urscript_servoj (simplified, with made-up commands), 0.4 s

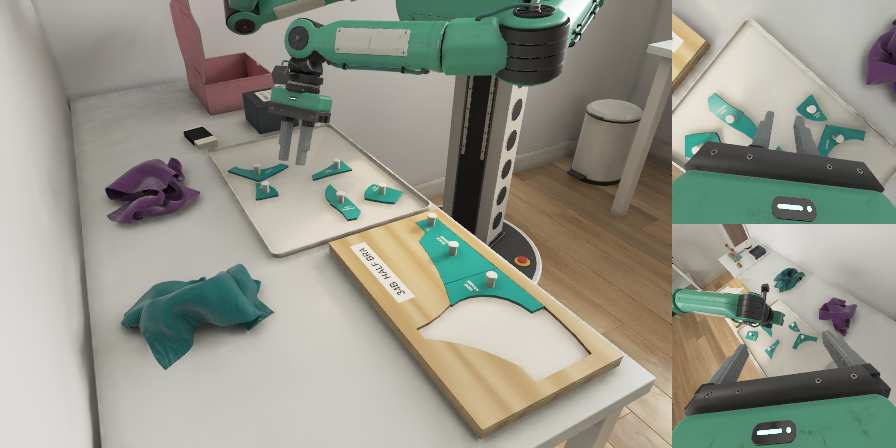R joints 63 50 -21 132 -99 94 32, 501 -208 382, 60 49 -64, 59 -81 -7, 110. L joints 84 13 -91 88 -118 85 84, 658 -18 90, 37 6 -93, 14 -99 -1, 30. Torso joints 563. Base. Camera 1219 616 501, -60 -57 -56, -67 74 -3
right: servoj([1.1067, 0.8649, -0.3594, 2.2970, -1.7253, 1.6421, 0.5608])
right: rq_move(0)
left: servoj([1.4683, 0.2317, -1.5862, 1.5359, -2.0557, 1.4891, 1.4727])
left: rq_move(185)
set_torso([0.563])
set_base([0.000, 0.000, 0.0000])

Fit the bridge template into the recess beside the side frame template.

right: servoj([1.1071, 0.8636, -0.3607, 2.2969, -1.7260, 1.6422, 0.5615])
left: servoj([1.4563, 0.0733, -1.5896, 1.4142, -2.0555, 1.3870, 1.2440])
set_base([0.000, 0.000, 0.0002])
